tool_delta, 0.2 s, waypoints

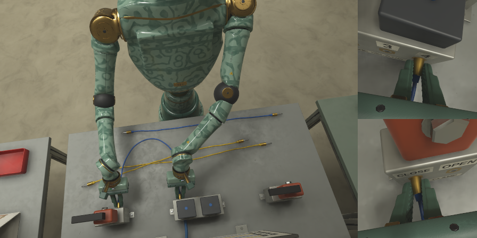R -306 1026 71, 3 78 -62, -99 -6 -13, 14. L -44 1025 104, -7 80 -60, -98 -17 -12, 14. Base. Camera 1083, -4 91 41, 100 5 0

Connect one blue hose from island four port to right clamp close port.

R501500501500502500486 L502498501500502500486 B500500500
